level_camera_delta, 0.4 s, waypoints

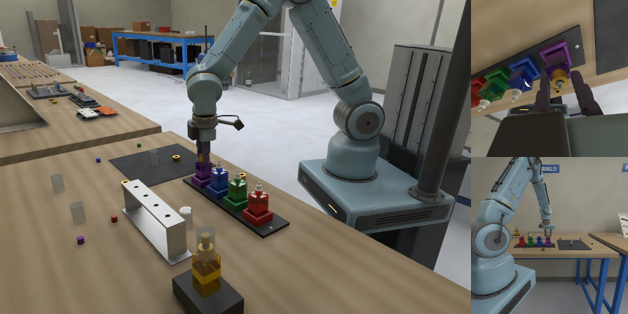R -75 354 819, 0 100 1, -47 0 88, 31. Base. Camera 448, 1 40 92, 100 -2 0

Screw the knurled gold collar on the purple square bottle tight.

R507500511500392500500 B500500500
